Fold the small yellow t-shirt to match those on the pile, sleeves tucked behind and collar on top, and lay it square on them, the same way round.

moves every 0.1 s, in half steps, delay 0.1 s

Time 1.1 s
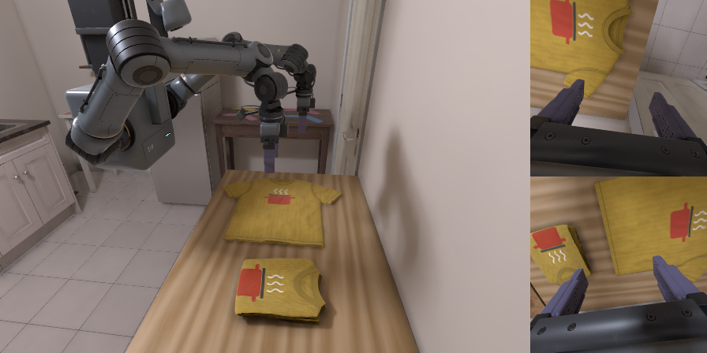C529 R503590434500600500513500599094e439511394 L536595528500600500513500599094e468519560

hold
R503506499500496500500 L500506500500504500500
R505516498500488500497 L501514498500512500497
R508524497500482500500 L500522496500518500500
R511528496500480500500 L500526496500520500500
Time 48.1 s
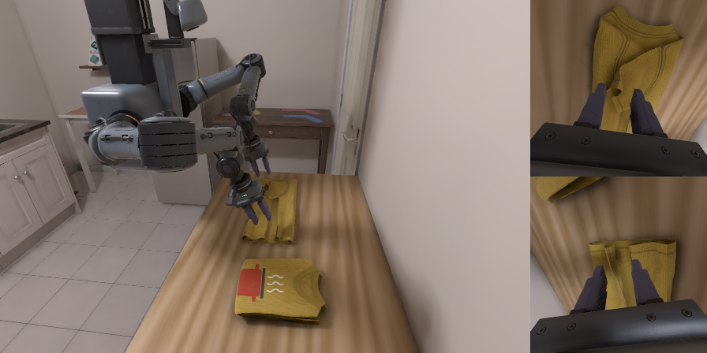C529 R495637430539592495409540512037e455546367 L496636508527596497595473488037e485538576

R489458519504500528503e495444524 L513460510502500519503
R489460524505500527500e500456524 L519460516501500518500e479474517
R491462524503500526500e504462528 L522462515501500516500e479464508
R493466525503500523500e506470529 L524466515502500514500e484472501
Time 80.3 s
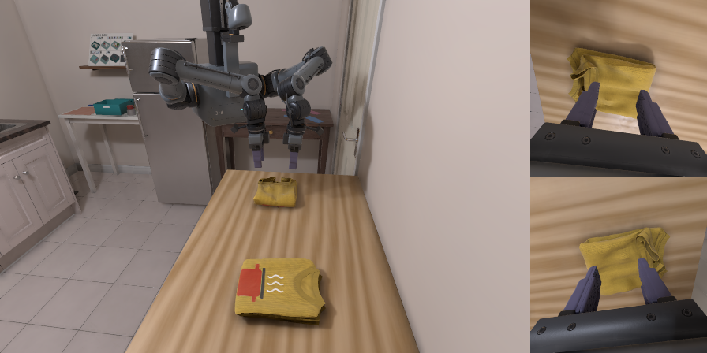C529 R492620499506600500512500599054e417528494 L525620494495600501487500401054e554533562

hold
hold
hold
hold
R502512501500500500496 L499512502500500500494
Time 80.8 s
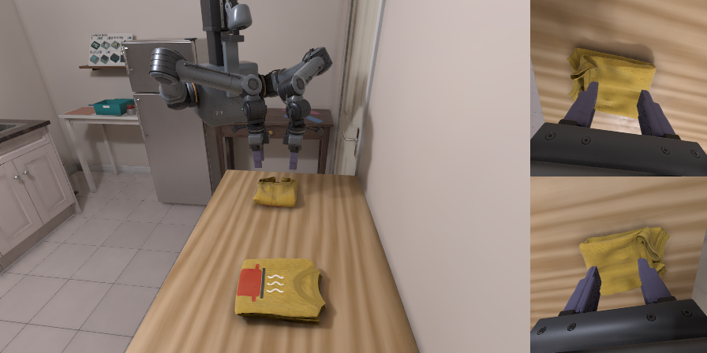C529 R492620499506600499512500599054e417528494 L525620494495600500487500401057e554533562

R502524501501502498489 L498524504500500500486
R504532502 L497532503501500503500
R504536502499500497480 L495536502501500503477
R504540502 L497542503501500503500
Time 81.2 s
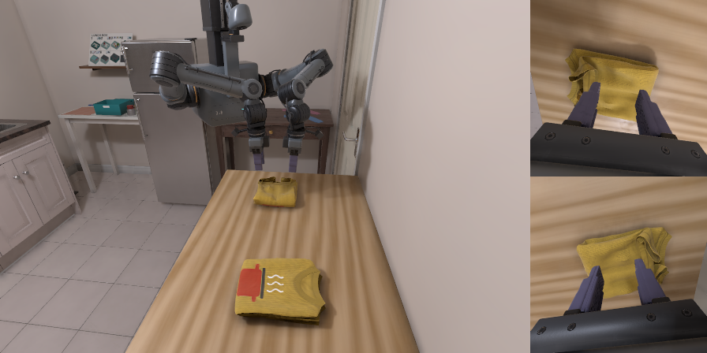C529 R492626499507600500513500599036e418532493 L524626495494600501487500401037e556537561

R504544502499500497490e508520493 L497546503501500503490e504520495
R504548502e510520493 L497546503499500502500
R504548502501500498491 L497546503499500502490
R502548501 L497548501
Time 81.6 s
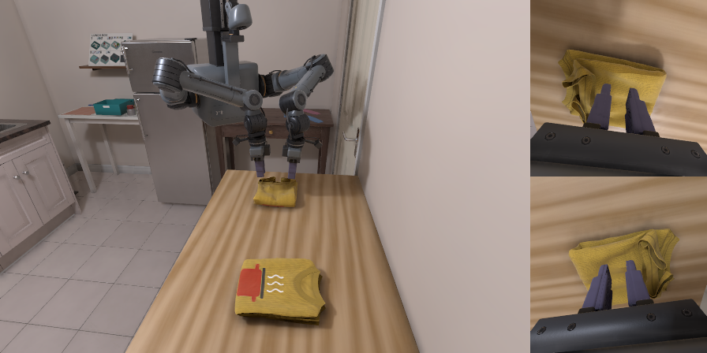C529 R493634499508600499513500599023e420535491 L523635495492600501487500401024e556540560

R502546501 L500548500
R500544500 L500544500
R500540500 L500540500
R500536500 L498536499
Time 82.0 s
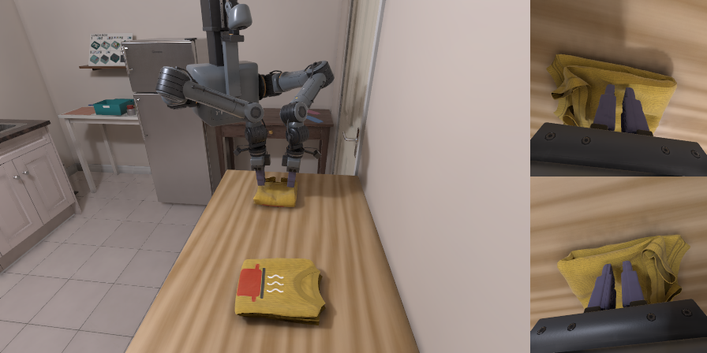C529 R493645499509600499513500599014e422542490 L523645496492600501487500401014e557547558

R500532500 L500534500
R500528500e507512499 L500528500
R500522500498500499510 L500522500500500500510
R500512500 L500512500
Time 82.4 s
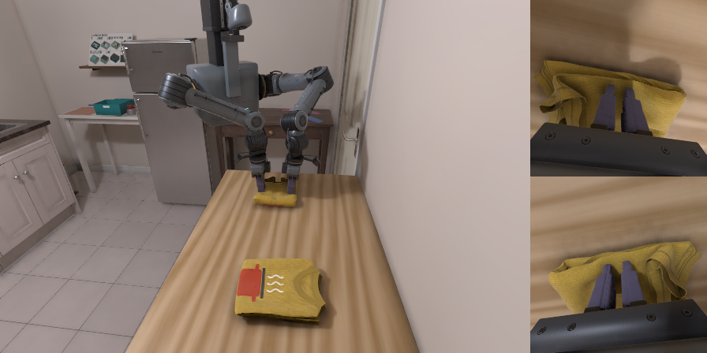C529 R493652500509600499513499599014e424546489 L523652496492600501487500401014e557551557

hold
hold
R500502500
hold
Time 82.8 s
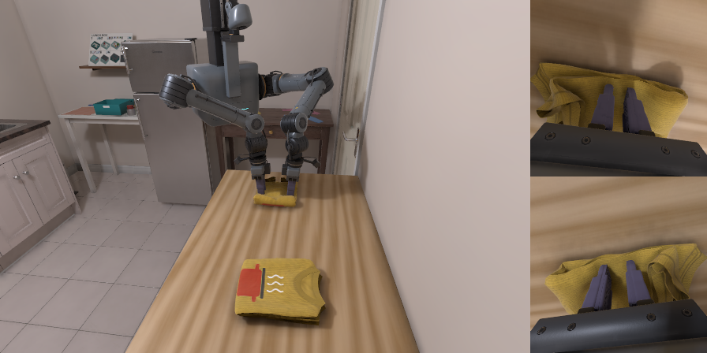C529 R494653499509600499513500599024e424547489 L523653495492600501487500401024e557552557

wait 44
R499502502500500500510 L499502502500500500510
R500502504 L499502506
R500500509500500500520 L501502512500500500520
R500500513 L502504514
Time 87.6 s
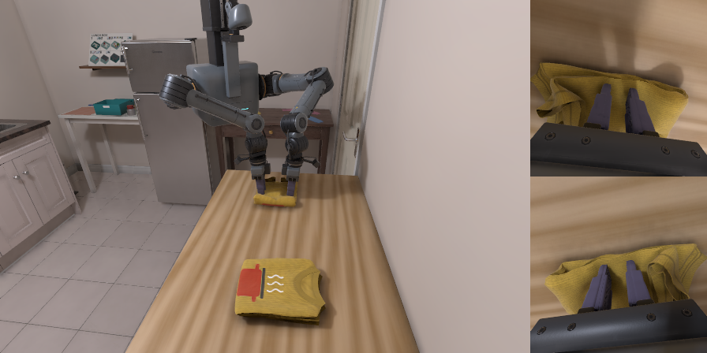C529 R494654500509600498513500599024e424547489 L523653496492600501487499401024e557552557

R502502514500500500526 L502504514500500500525
R501502512 L501502512
R502502510500500500510 L501500512502500501510
R501502512 L500502513
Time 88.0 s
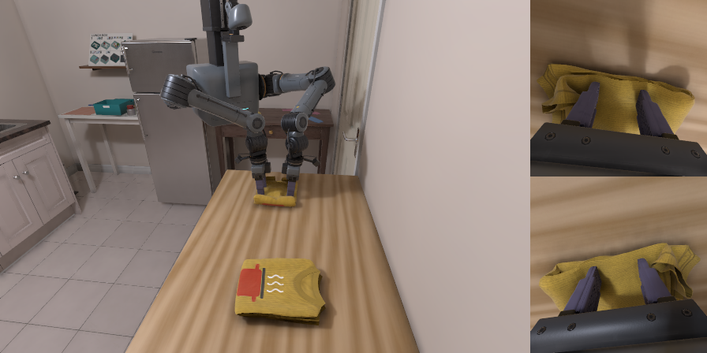C529 R494654502509600498513500599054e425547489 L524654498492600500487499401054e559552558

R500500513502500501510 L500502513500500500511
R502500514 L500502513
R503502512500500500511 L501502512500500500510
R501502512 L503502512
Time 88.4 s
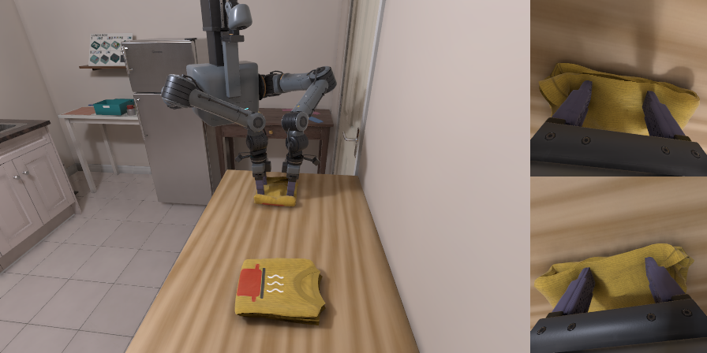C529 R494653505509600499513500599073e426547489 L524654501492600500487499401074e561551560

R501502512500500500510 L501500512500500500511
R501502512 L500502513
R501502512 L503502512
R500500513 L503502512
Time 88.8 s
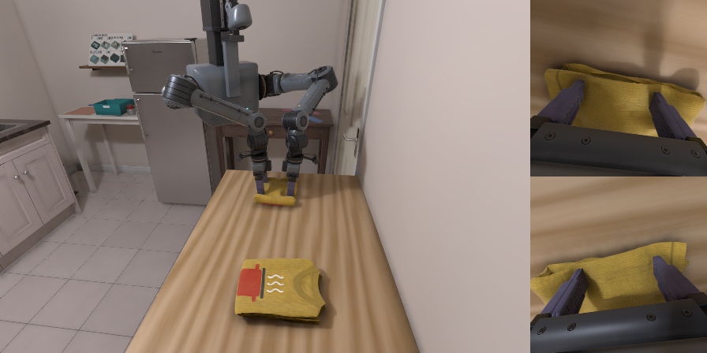C529 R495654507509600499513500599094e427547490 L524654503492600500487499401094e562551561

R502500514 L501500512e501494503
L500500509e499492502
hold
hold
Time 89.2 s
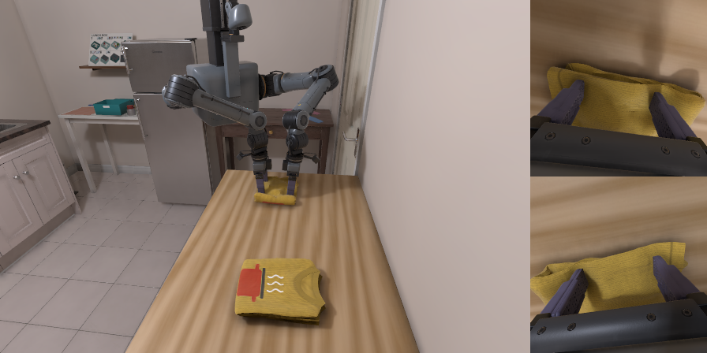C529 R495654509509600499513500599094e428548490 L524653505492600500487499401094e563550562

hold
R499490502 L501492503
R500478504 L500480504
R500470504e494476504 L500470504
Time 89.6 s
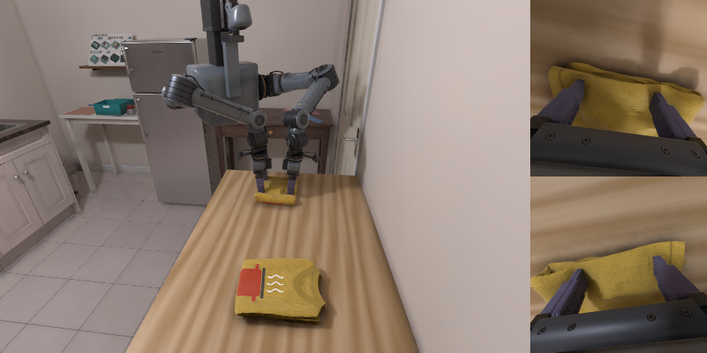C529 R495652510509600499513500599094e427547490 L524652506492600500487499401094e564550563

R501466503500500500494e495470506 L501462503500500500494
R501458498500500500496 L501456498
R498454495500500500491 L500454496502500501491
R498450490 L501452489
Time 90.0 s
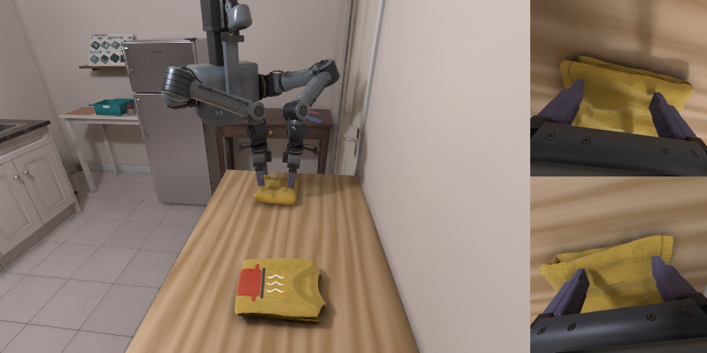C529 R495643510509600499513500599088e426541491 L525644506492600500487499401094e564545565

R496450485500500500493 L500450485500500500492
R495452482 L500450480
R494458480500500500487 L501456478500500500494
R494466475 L501466474
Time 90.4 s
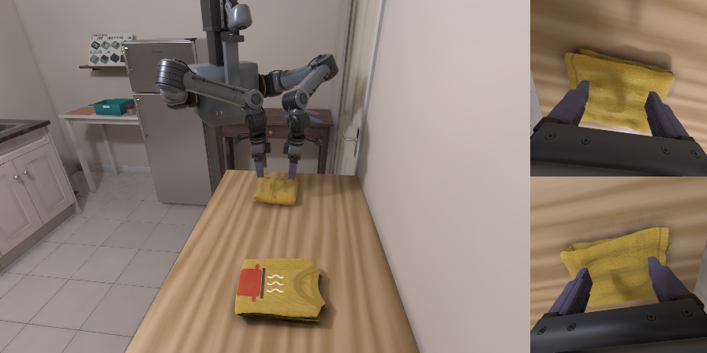C529 R494633507509600499513500599075e421536492 L525633502492600501487500401075e562540565

R496472472501500503495 L498474471501500498495
R493478468e490480507 L497478468499500497500
R492482465501500503496e493484506 L496482465499500497496
R494488466500500504500 L497488468500500496500
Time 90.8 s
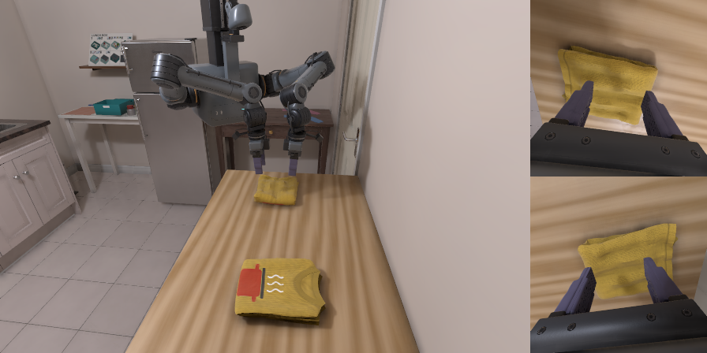C529 R492626499507600499513500599066e418531493 L524627495493600501487500401066e556536561

R496492472 L498492471
R498494486 L499496484499500497500
R500498496
hold
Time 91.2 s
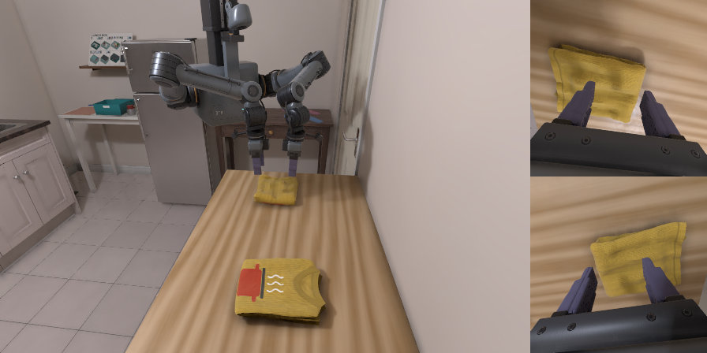C529 R492625495506600499513500599066e417531493 L524625491495600500487500401066e552536559

hold
hold
hold
R499510493502500501497 L500510491502500501497
R499520484504500500494 L499518484506500501494
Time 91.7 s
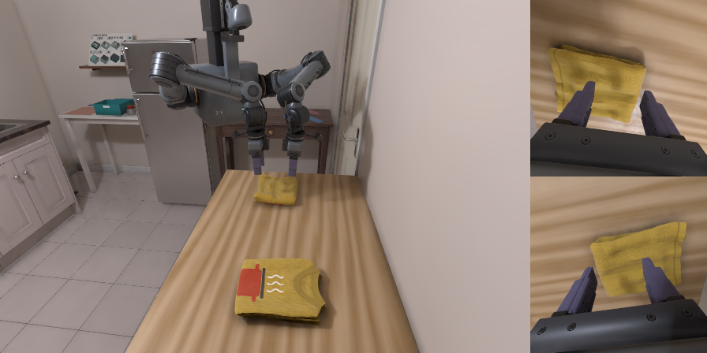C529 R492626495506600500513499599066e417531493 L524626490495600501487500401066e551537558

R499526478507500499500 L497524479507500499500
R497528477508500497490 L493528477507500499492
R497532477508500497500 L496534476509500500500
R498534475508500497495 L496534476508500502495
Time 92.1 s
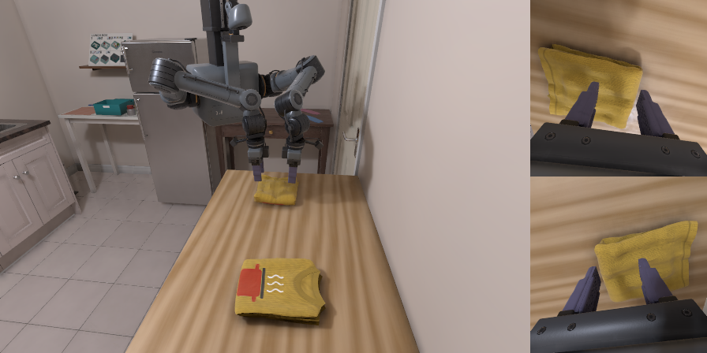C529 R491632490507600506513494599056e416536490 L523632485495600507487507401055e542542551

R498536475507500499500 L496536476506500501500
R499538478505500498494 L497538479505500498495
R501538483505500498500 L497538483504500500500
R500538487 L497538488
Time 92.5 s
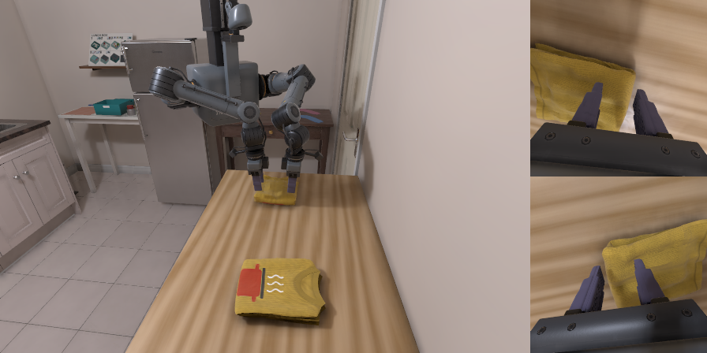C529 R491639485508599510513489599045e417541488 L522640481495599512487511401045e535548546

R501536494501500498500e506518496 L500536491503500499500
R499534497e505514498 L502536496
R497532497500500500500 L499534497
R501530498 L501530498
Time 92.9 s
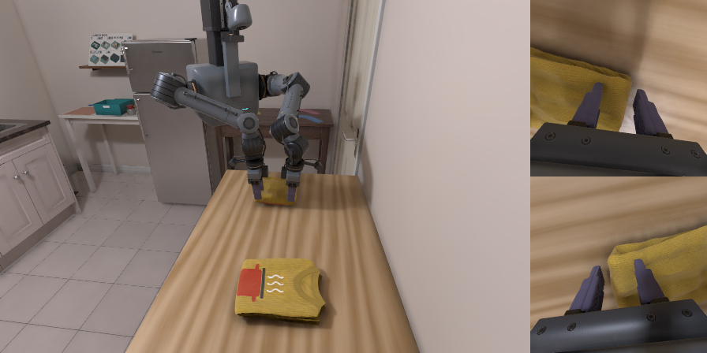C529 R491647484509599511513488598045e418545487 L522648480495599513487513402045e529555543

R502526501 L501526498
R500524500 L501524498
R500520500 L500520500
R500516500 L500516500
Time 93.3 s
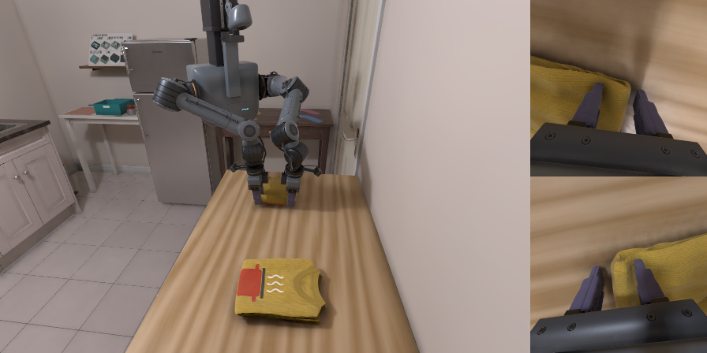C529 R491654483509599511513488598045e419550487 L522654479495599513487513402045e529560542

R500510500 L500508500
L500504500
hold
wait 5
R500502500500500500493 L500502500498500499493
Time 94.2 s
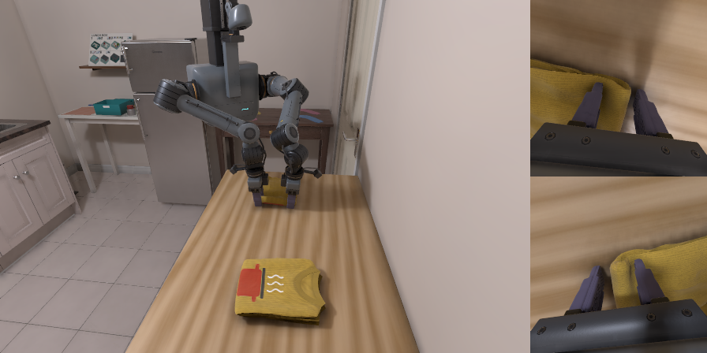C529 R491655483509599511513488598045e419551487 L522655479495599513487513402045e528561542

hold
hold
hold
R500500500500500500494 L500500500499500502493
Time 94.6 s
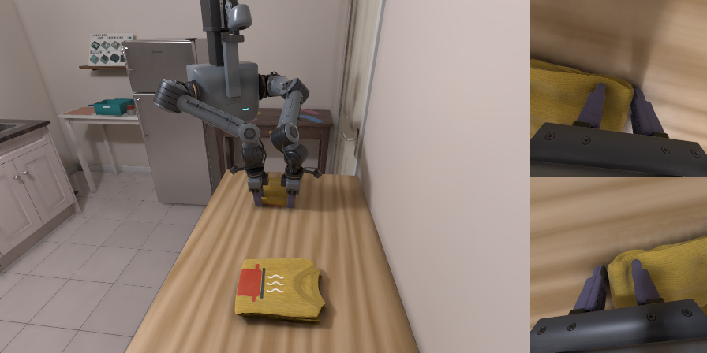C529 R491655483509599511513487598038e419551487 L522655479495599513487512402039e529561543

hold
hold
R498502499500500500491 L498502499500500500492
hold
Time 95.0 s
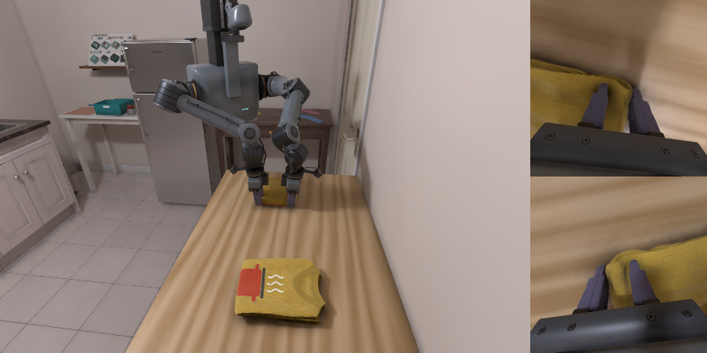C529 R491655483509599512513487598025e419551487 L522655479495599513487512402026e530560543

hold
R500502500498500499495 L500502500500500500493
hold
L499504502
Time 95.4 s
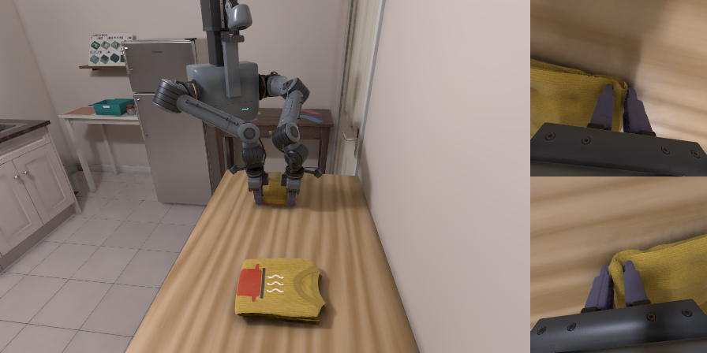C529 R491654483510599511513488598019e419551487 L522655479495599513487512402019e529561543

R499504502499500502490 L499504502500500500492
R497502501499500502490
L499504502500500500493
R497504501
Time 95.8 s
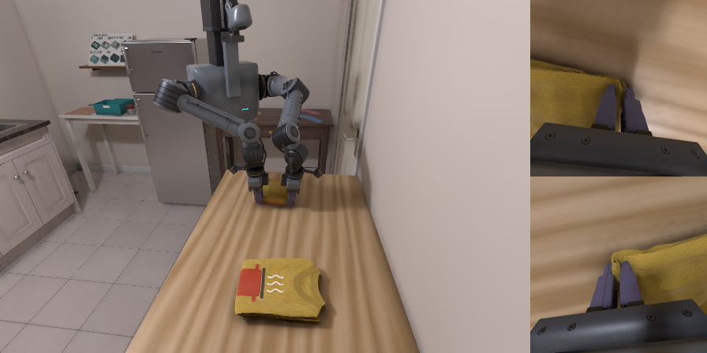C529 R491654483509599511513488598011e419551487 L522654479495599513487512402009e529561543

L499504502500502500504
hold
R497504501500500500503 L499506502500500500500
hold
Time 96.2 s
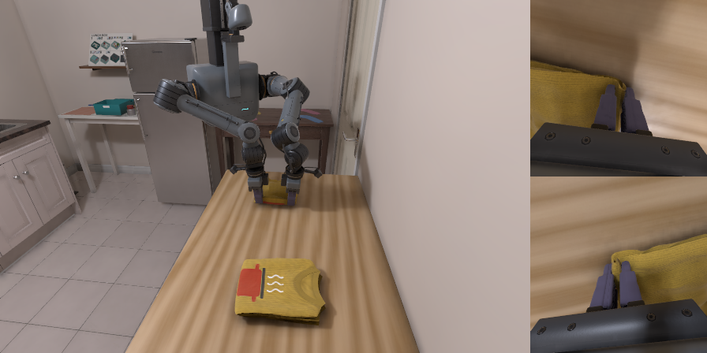C529 R491654483509599511513488598014e419551487 L522654479495599513487512402013e529560543

R499504502500500500497
R499500502 L499500502
hold
R499502502500500500508
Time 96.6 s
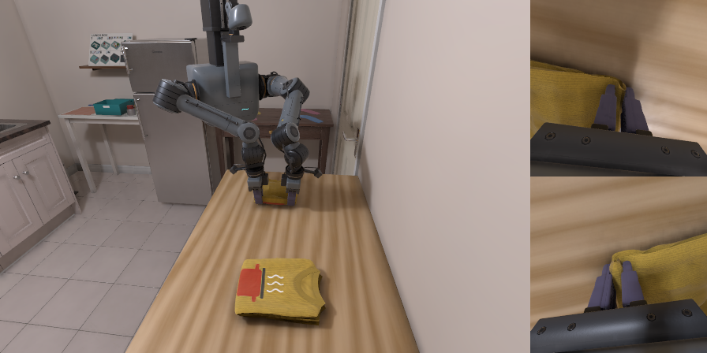C529 R491654483509599511513488598014e419551487 L522654479495599513487512402013e529560543

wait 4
R499502502500500500493 L499502502500500500493
R499502502500500500493 L499502502500500500493
R500502500500500500493 L500502500500500500493
hold
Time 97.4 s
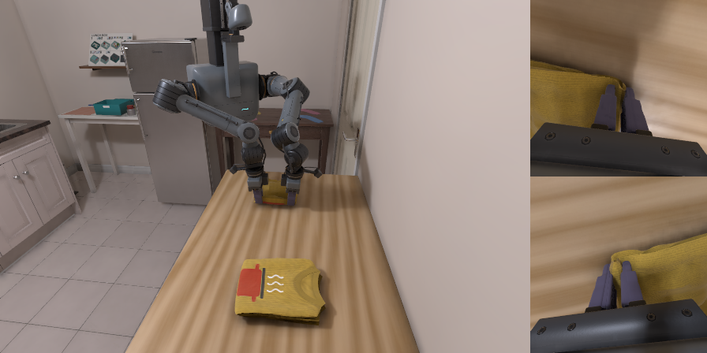C529 R491654483510599511513488598013e419551486 L522654479495599513487512402013e529560543

R499502502500500500495
hold
hold
hold
